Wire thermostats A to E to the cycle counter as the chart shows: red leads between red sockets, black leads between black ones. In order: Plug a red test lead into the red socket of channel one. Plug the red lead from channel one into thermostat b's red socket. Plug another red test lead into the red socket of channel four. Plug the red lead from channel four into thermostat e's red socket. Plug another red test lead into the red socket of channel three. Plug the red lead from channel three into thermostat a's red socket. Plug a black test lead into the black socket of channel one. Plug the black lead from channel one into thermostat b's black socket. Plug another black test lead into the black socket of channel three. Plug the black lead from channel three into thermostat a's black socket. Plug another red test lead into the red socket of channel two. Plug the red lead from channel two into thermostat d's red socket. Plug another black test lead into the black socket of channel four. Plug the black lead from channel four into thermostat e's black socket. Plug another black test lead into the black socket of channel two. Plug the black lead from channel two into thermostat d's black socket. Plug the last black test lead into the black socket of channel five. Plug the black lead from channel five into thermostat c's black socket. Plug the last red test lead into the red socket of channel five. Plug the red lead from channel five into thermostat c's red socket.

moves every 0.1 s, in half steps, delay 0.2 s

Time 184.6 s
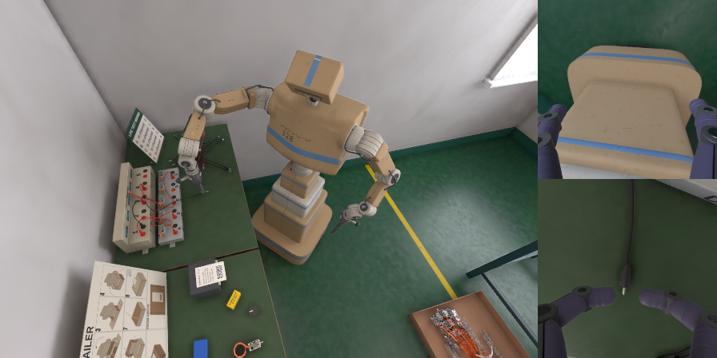C552 R420759433505600503449500586022t500481630i500519631e434671479 L617846432488596524448515416126t500575646i500426647e655738442

R503522505500508500500
R503548503500514500500
R503552503500510500500
R503542503
R501530503
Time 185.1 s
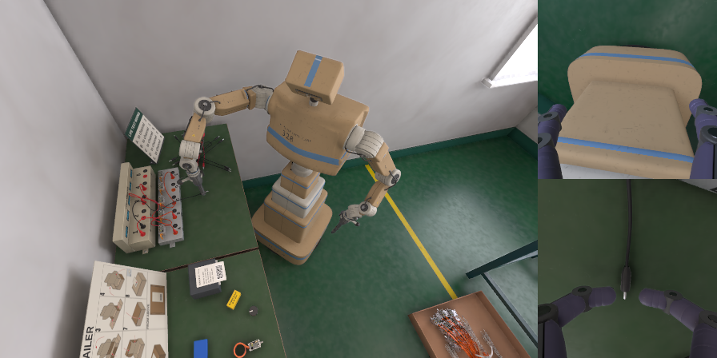C552 R421764434505600503454500589022t500481630i500519631e434675479 L617846432488596524448515416126t500575646i500426647e655738442

R501520503
R501508503
Rt500499500
Rt500501499i500496499
Rt500503499i500493498
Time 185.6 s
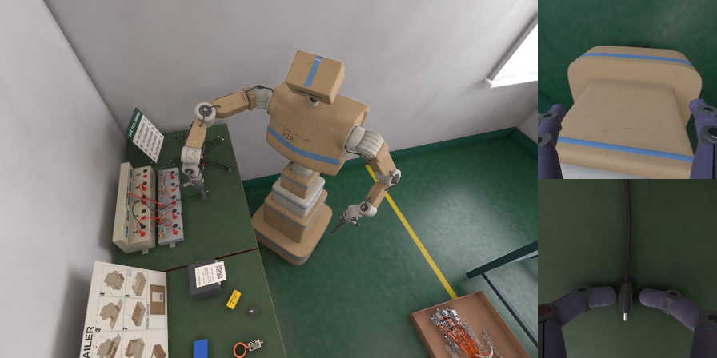C552 R421772434505600502455500589022t500481630i500519630e434679479 L617846432488596524448515416126t500575646i500426647e655738442

Rt500504499i500493498
R501500503t500504499i500494498
R501500503t500504499i500495498
Ri500496499
Rt500503500i500496499
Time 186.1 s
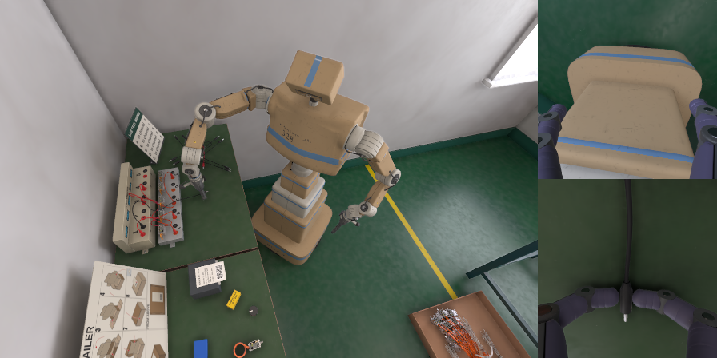C552 R421772433505600502455500589011t500485628i500512628e434679479 L617846432488596524448515416126t500575646i500426647e655738442

R499500504t500504500
Ri500496499
Ri500495499
R501498504t500504499
R501492504
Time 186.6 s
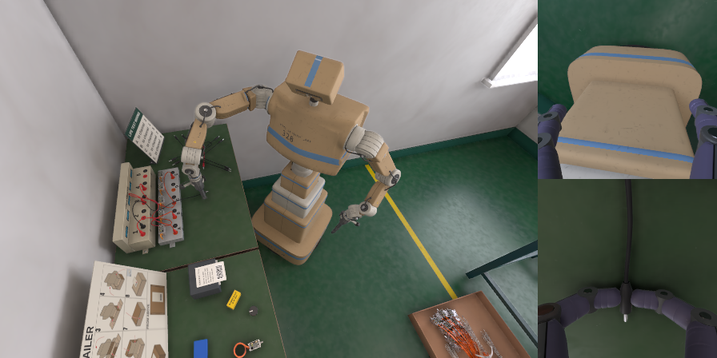C552 R421772433505600502455500589008t500487628i500510628e434679478 L617846432488596524448515416126t500575646i500426647e655738442

R499480502t500505499i500494498
R500460500499500502500
R500446500
R500460500499500502500t500505498i500492496
hold
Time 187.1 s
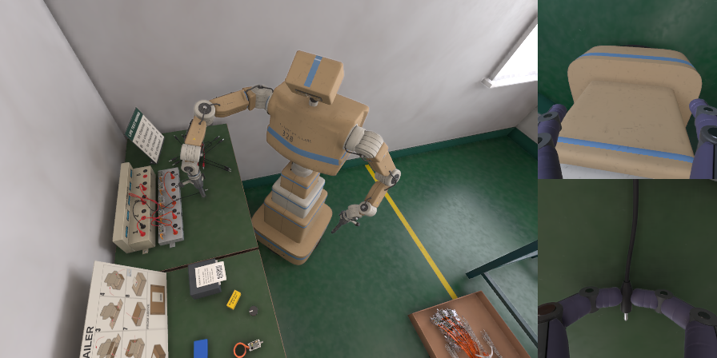C552 R421766433504600502455500589007t500487629i500510630e434677479 L617846432488596524448515416126t500575646i500426647e655738442

hold
hold
R497474497499500504500t500506497i500490495
R489450488495502509500t500511493i500483489
R478436476492502518500t500515490i500478484
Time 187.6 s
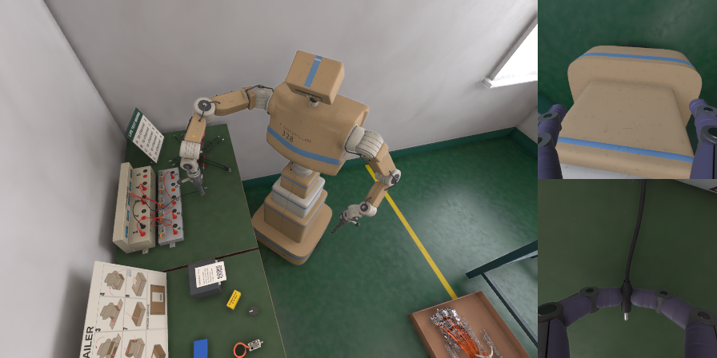C552 R421763433503600502455500589006t500488630i500510630e434674480 L617846432488596524448515416126t500575646i500426647e655738442

R469434467489500528500
R466442462484500535500
R468458464484502537500i500478484
R472470470484502535500
R473474472484500535500
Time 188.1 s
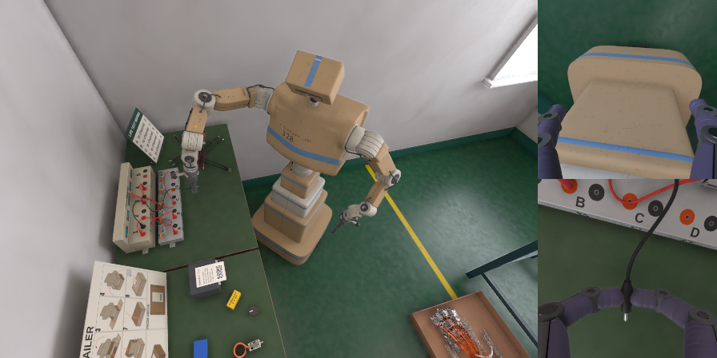C552 R413747424480598492456499590005t500489629i500510629e435665481 L617846432488596524448515416126t500575646i500426647e655738442

R475478473482500534500
R477480475482500534500
R477482475484502537500
R478484476484502537500
R480486479482500534500
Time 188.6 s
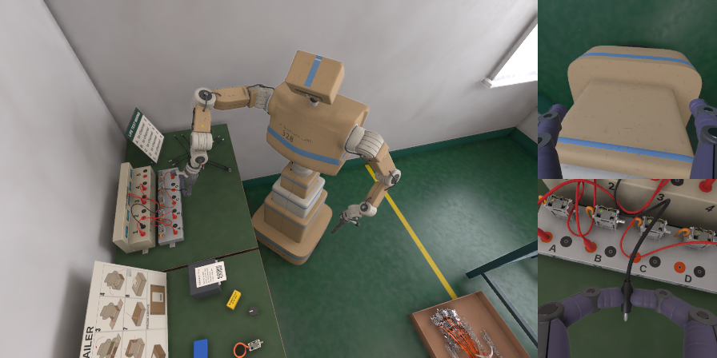C552 R404741416450584478457498590005t500489629i500510629e435663481 L617846432488596524448515416126t500575646i500426647e655738442

R481488481482500534500
R482490479482500536500
R483492482484500535500
R483496482484500535500
R483498482482500534500
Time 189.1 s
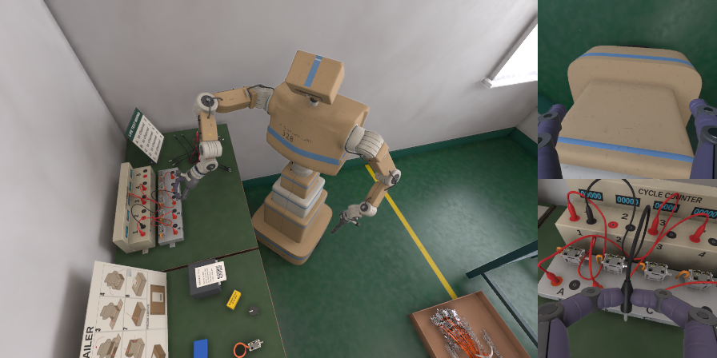C552 R398738409425557467458498591005t500489629i500510629e438667475 L617846432488596524448515416126t500575646i500426647e655738442

R486502485482500534500e512550477
R485508487482500536500e511564480
R487520489484502537500e516576478
R489532490484502537500
R491548495486500529500
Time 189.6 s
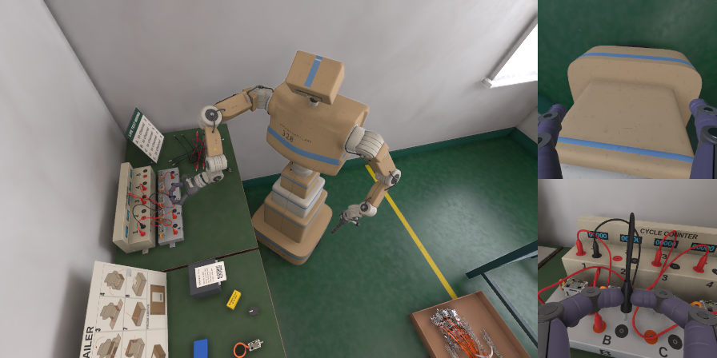C552 R393739404412528461459500591005t500489629i500510629e440677470 L617846432488596524448515416126t500575646i500426647e655738442

R497560497489498522500
R500556500494498513500
R501540503496498505500
R501520504
R501504503500500500500
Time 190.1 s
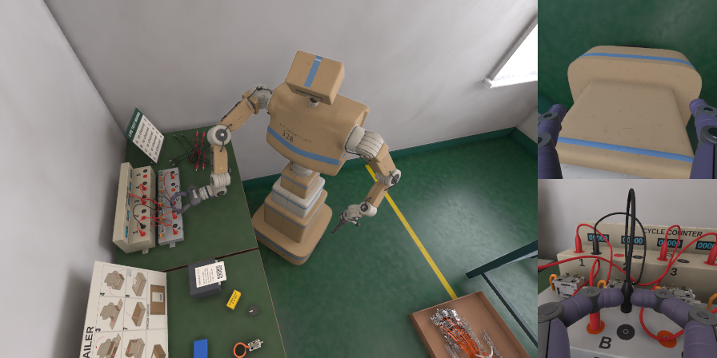C552 R392752402409506460460500591005t500489629i500510629e449696464 L617846432488596524448515416126t500575646i500426647e655738442

R499498502
hold
hold
R499500504
R499504504499500502500
R497506501
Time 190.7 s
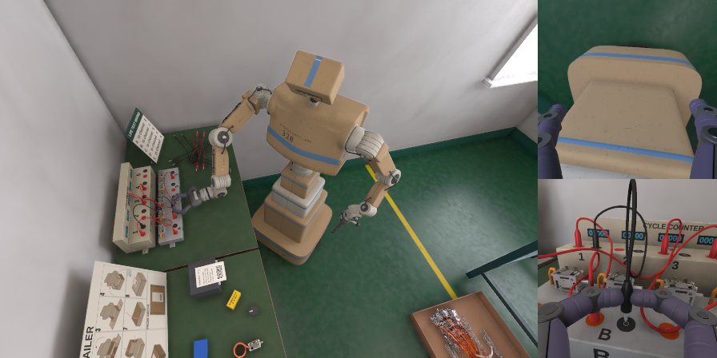C552 R392754403409505459459500591005t500489629i500510629e450699464 L617846432488596524448515416126t500575646i500426647e655738442

R497504501t500513492i500477483
R497504501
R497506501
R499504502e498508506
R501502504e493506508
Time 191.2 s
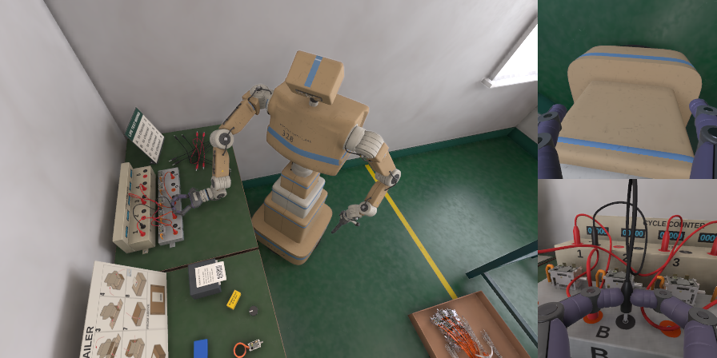C552 R391756402409504459459500591005t500489629i500510629e451701463 L617846432488596524448515416126t500575646i500426647e655738442

hold
hold
R499498502
hold
hold
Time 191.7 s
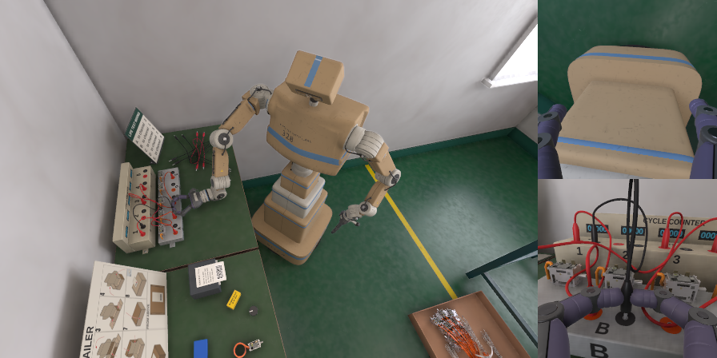C552 R391756402409504459459500591005t500489629i500510629e451702464 L617846432488596524448515416126t500575646i500426647e655738442

R501506503
R501514503
R501516503
R499514502
R499516502
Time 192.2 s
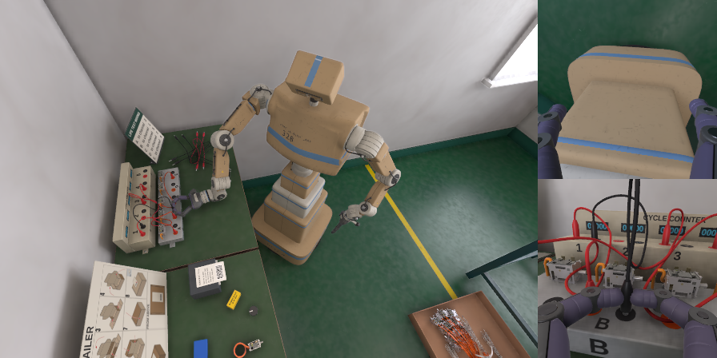C552 R391758402409504460459500591005t500489629i500510629e452703464 L617846432488596524448515416126t500575646i500426647e655738442

R499516502
R501516504
R499518504
R499516502t500514491i500478485
hold
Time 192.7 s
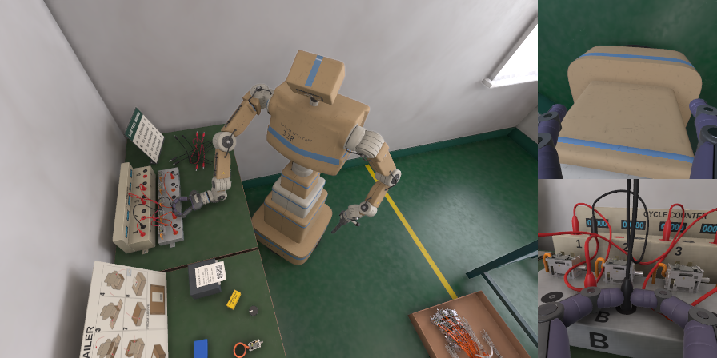C552 R391760402409503460459500591005t500489628i500510629e454706464 L617846432488596524448515416126t500575646i500426647e655738442

hold
R499502504
R499494504
R499492502
hold
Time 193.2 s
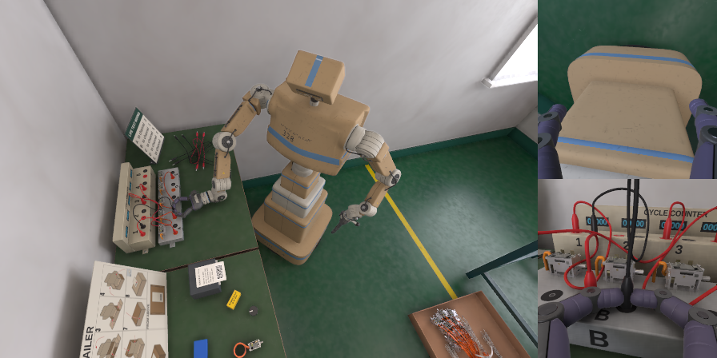C552 R391760402409504459459500591005t500489629i500510629e453706464 L617846432488596524448515416126t500575646i500426647e655738442

hold
Rt500512493i500480487
Rt500505497i500491494
Rt500495500i500504499
Rt500492501i500509501
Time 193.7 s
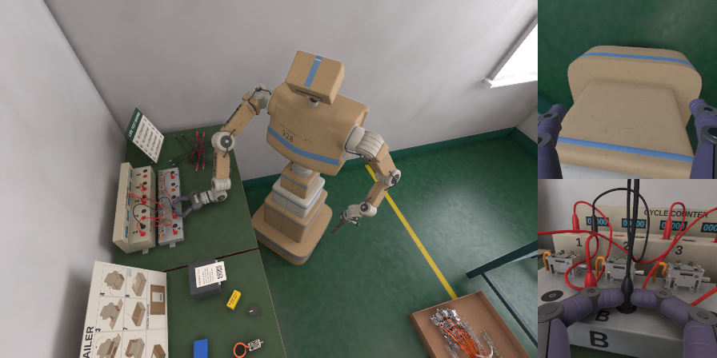C552 R391760402409505459459500591005t500489629i500510630e453705464 L617846432488596524448515416126t500575646i500426647e655738442

Rt500491501i500510501
Rt500493502
Rt500495502i500503501
Ri500500501
Ri500499500
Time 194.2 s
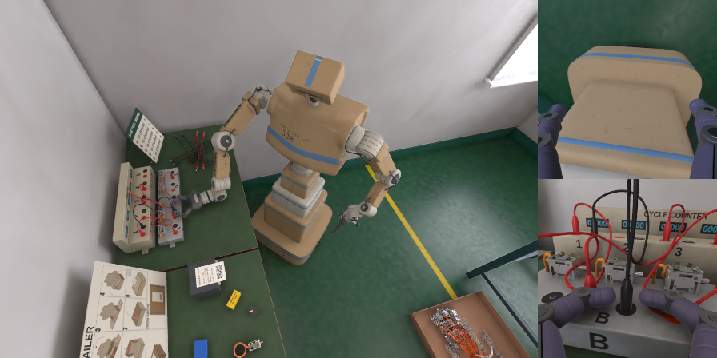C552 R391760402409504459459500591022t500481629i500519630e452705464 L617846432488596524448515416126t500575646i500426647e655738442

Ri500499500
R508496507501502496500
R528488518503502491500t500498502
R542482525506500481500t500501500
R550474527509500472500t500503499
R548472526511502466500
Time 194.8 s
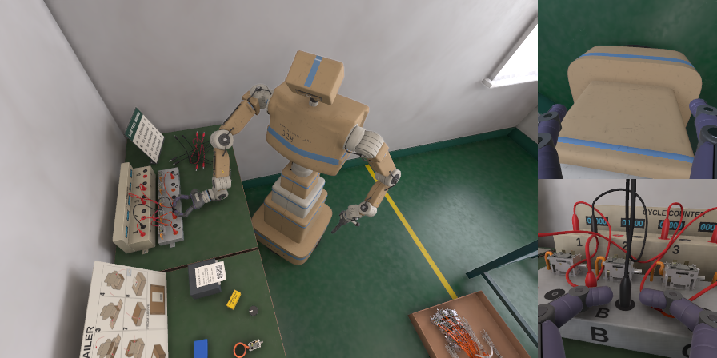C552 R394759404409508460460500591025t500478631i500519631e450702465 L617846432488596524448515416126t500575646i500426647e655738442

R541474522512502464500
R535476520510500463500
R533480521510502463500
R534482518510502463500e489456501
R530484518509502467500e497424489
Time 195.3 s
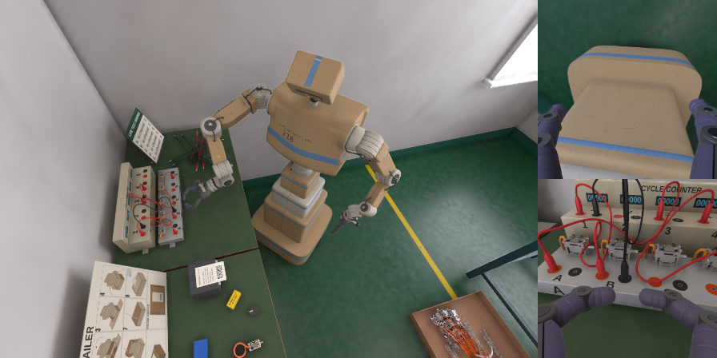C552 R406754410416539462460504592022t500481630i500519631e438695474 L617846432488596524448515416126t500575646i500426647e655738442

R527486521510504470500e498426493
R528488524511506466500e494438504
R532488525510506463500e494442513
R534488526511506461500e494438517
R535490528511508461500e497442516
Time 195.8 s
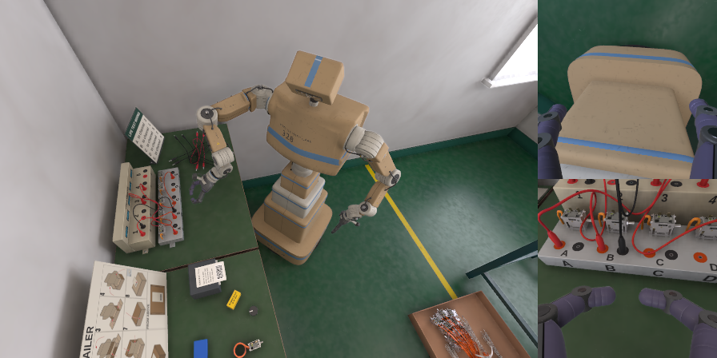C552 R414751415431565468464508593022t500481630i500519631e436680475 L617846432488596524448515416126t500575646i500426647e655738442

R537488527509508461500e496450520
R539492528509510461500e498456518
R541494530510512463500e501458515
R542494531510512463500e499470515
R544496533509514465500
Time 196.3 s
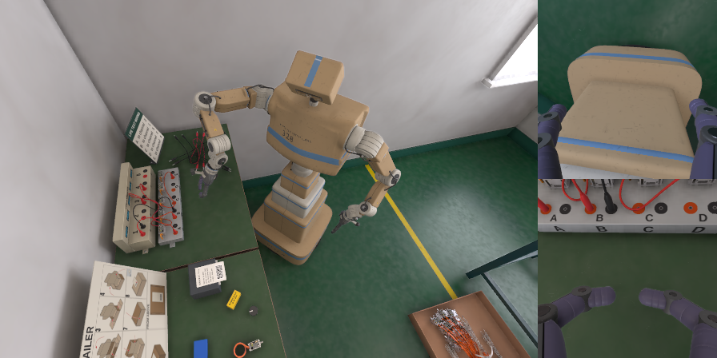C552 R424750422456587478474511596022t500481630i500519631e435666480 L617846432488596524448515416126t500575646i500426647e655738442

R546500534508518465500e492494516
R551504538509520467500e496490513
R553506538508522469500
R558508542508526471500
R558514542508528475500
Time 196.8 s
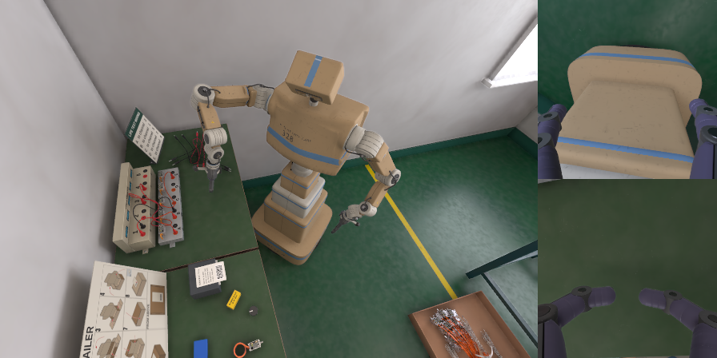C552 R437750431483598490492509599022t500481630i500519631e434660484 L617846432488596524448515416126t500575646i500426647e655738442

R554520539508528482500
R548524533507524485500
R534524524504518489500
R520524515503512492500
R510516508501506496500
